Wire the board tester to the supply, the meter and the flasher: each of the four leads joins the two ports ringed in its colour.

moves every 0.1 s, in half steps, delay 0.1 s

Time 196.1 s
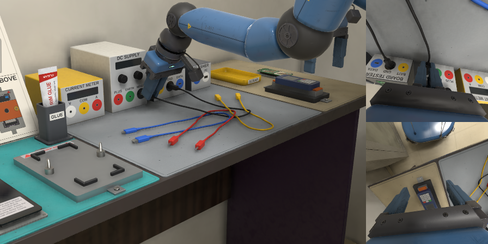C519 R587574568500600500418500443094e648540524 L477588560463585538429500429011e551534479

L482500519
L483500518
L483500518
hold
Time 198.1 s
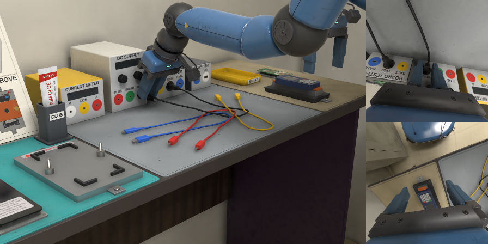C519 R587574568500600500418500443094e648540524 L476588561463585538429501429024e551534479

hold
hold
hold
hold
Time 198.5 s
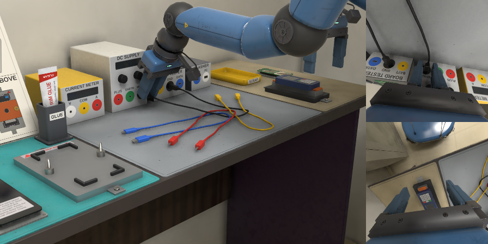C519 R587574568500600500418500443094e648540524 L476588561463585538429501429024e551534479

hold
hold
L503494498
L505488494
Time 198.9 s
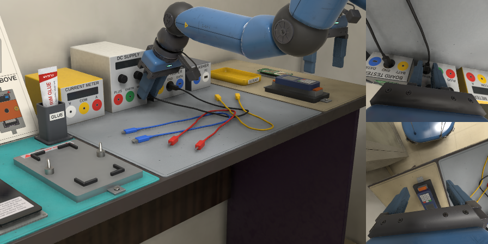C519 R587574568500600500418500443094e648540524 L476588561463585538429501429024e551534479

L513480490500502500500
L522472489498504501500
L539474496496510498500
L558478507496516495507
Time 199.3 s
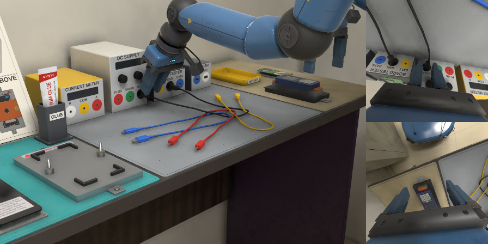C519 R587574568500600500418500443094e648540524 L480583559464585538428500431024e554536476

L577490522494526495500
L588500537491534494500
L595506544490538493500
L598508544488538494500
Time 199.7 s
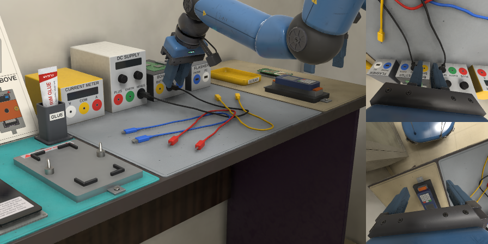C519 R587574568500600500418500443094e648540524 L497581565476589540414500448031e558536478

L594510542488538494500
L586510538489534496500
L567512530492526496500
L546514518495518496500
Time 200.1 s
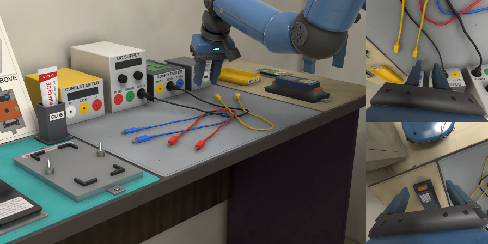C519 R587574568500600500418500443094e648540524 L517584574489592536404500473031e561535483

L523512510497510500500
L508508504
L500504500500502500500
hold
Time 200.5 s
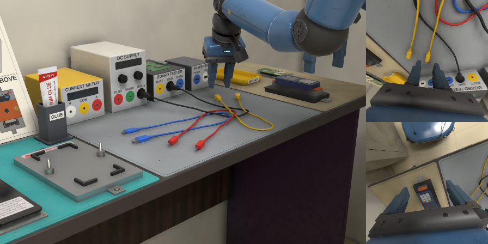C519 R587574568500600500418500443094e648540524 L522586576492593535402500479031e561535484

hold
hold
hold
L502506499
L502512499
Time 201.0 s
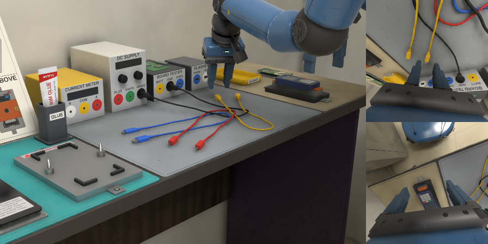C519 R587574568500600500418500443094e648540524 L521587576492593535402500480031e561535484

L500520497
L499526498
L500526500
L500522500
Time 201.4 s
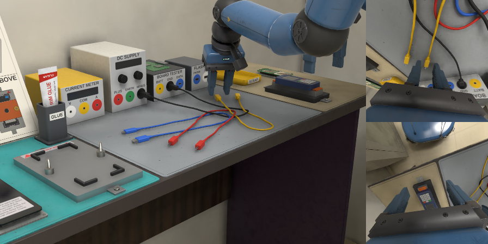C519 R587574568500600500418500443094e648540524 L521592576492593535402500480031e561535484

L500514500
L500508500
L500504500
hold
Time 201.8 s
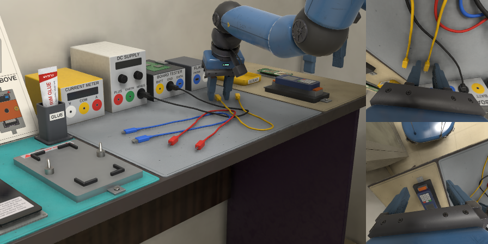C519 R587574568500600500418500443094e648540524 L521595576492593535402500480031e561535484

hold
L502498499499502498469
hold
L500500500500500500500
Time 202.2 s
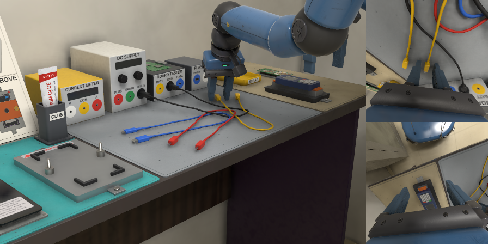C519 R587574568500600500418500443094e648540524 L521594576493593535402500480031e561534484

hold
hold
hold
hold
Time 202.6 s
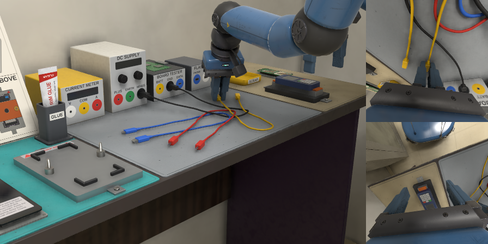C519 R587574568500600500418500443094e648540524 L521595576493593535402500480011e561534484

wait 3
L500492500
L500482500
L499466498
L496452498500498500500
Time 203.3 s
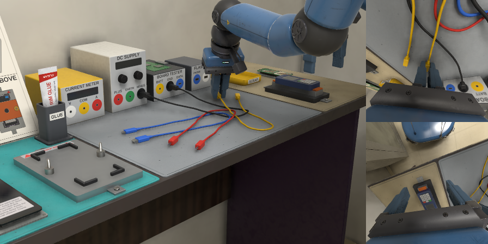C519 R587574568500600500418500443094e648540524 L521589576493593535402500480011e561535484

L481450494500488500500
L460454487500476500500
L435468476500460500500
L413484468500448500500
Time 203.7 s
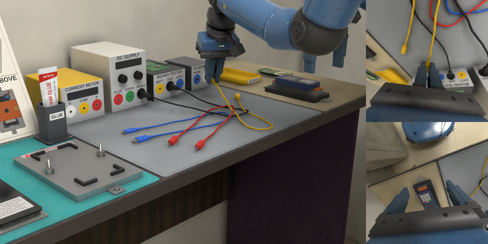C519 R587574568500600500418500443094e648540524 L513581573487593533407500463011e559534484

L408498467500446500500
L417508472500450500500
L436518485501464502500
L456528498500480503500
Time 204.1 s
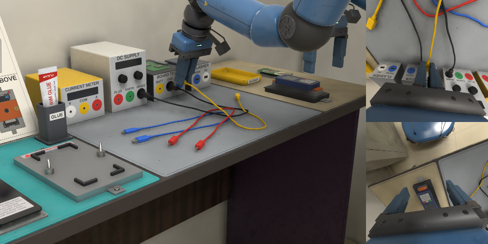C519 R587574568500600500418500443094e648540524 L495583567477593527426501432011e554532485

L472528506498490501500
L484522509
L493512508
L498504504
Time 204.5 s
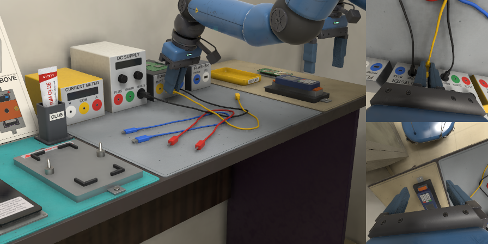C519 R587574568500600500418500443094e648540524 L491588568475594525430500429011e551530488

hold
hold
L500500500
hold
hold
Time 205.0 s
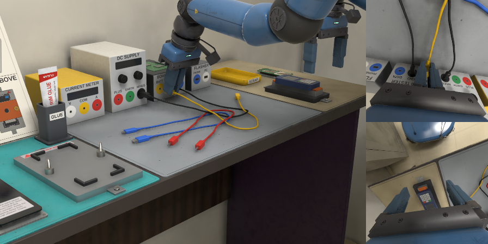C519 R587574568500600500418500443094e648540524 L490588569475594525429500429011e551530488

L500498500
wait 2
L498498501
L495500504
L493500508
L492498509501500502500
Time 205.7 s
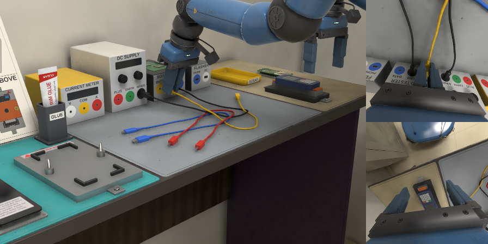C519 R587574568500600500418500443094e648540524 L489588570475593525429500429011e550529489

L488498511
L485500514
L482498519
L480498523
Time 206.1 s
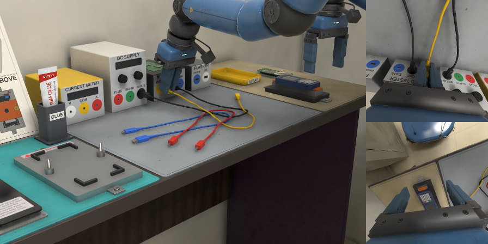C519 R587574568500600500418500443094e648540524 L487588572475594524429500429011e547526492

L478498524
L475498526
hold
L480498520
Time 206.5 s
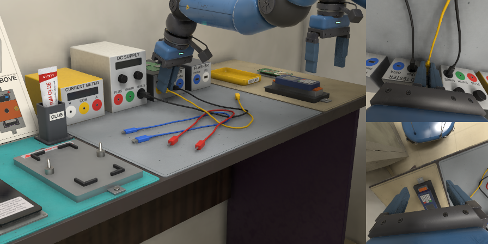C519 R587573568500600500418500443094e648540524 L486588572476594523429500429011e545524495

hold
hold
L483498518
L488498514
L493498508
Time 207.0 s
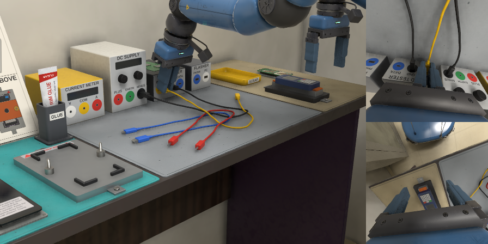C519 R587573568500600500418500443094e648540524 L486588572476594524429500429011e546524494

L498498501505500504500
L502498499
L505498496
hold
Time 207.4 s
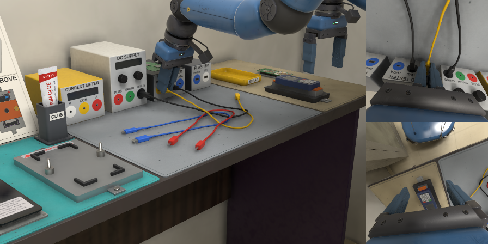C519 R586574569500600500418500443094e648540524 L486588572475593526429500429011e547526492

hold
L505498496500500500513
hold
hold
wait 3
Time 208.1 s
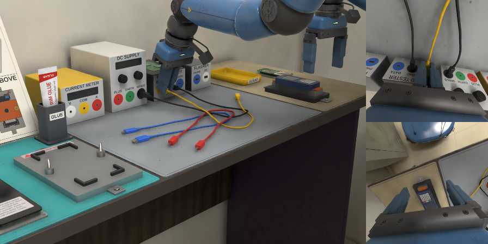C519 R586574569500600500418500443094e648540524 L486588572474593526429500429011e548526492

hold
hold
hold
hold
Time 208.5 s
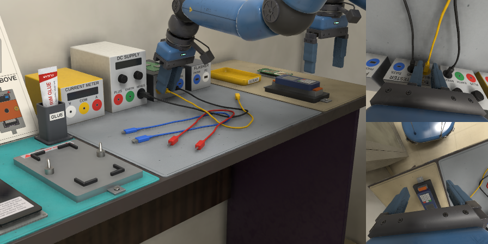C519 R587574568500600500418500443094e648540524 L487588572474593526429500429024e548527492

hold
L500500500
L502498499
L505492496
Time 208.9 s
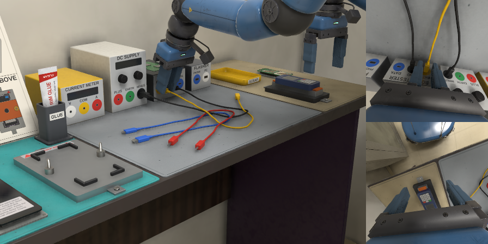C519 R587574568500600500418500443094e648540524 L487588572475593526429500429024e548527492

L507486492
L509478486500498500500
L509472476500494500500
L503472460500480500500
